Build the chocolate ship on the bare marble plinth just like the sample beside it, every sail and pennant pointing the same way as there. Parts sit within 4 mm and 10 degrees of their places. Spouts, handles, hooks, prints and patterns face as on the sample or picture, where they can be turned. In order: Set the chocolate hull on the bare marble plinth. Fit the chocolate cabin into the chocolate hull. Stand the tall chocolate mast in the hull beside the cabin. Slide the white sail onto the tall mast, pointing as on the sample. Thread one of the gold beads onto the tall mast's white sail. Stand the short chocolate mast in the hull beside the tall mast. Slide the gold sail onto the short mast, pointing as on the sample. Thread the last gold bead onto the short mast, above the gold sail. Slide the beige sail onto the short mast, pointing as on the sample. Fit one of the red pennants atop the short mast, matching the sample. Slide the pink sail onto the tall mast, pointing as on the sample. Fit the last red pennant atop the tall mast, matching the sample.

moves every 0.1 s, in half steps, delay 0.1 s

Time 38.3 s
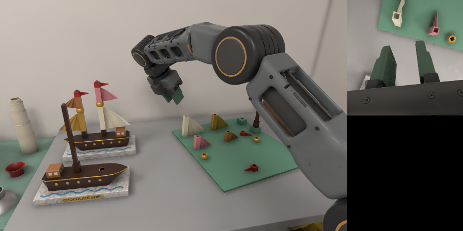C525 R503572436544585530568490428031e531518351

R548532554521540487500
R538536542520534489500
R529540529518526491500
R517534517512516492500
R508524508508510494500
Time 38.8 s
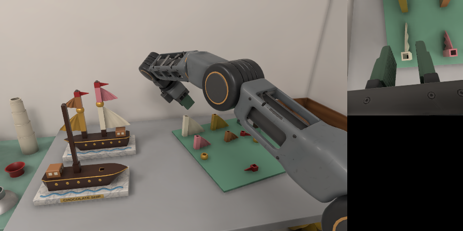C525 R514580447560575527543498410031e529535362

R502512502
R500504500
hold
hold
R498508500
R498516502498500500500
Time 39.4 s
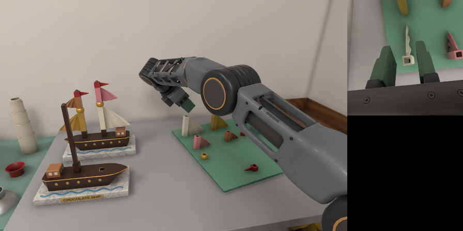C525 R515584448563573527539500408031e528538363

R498530504498502500500
R500538502
R500538502
R500532500
R500520500
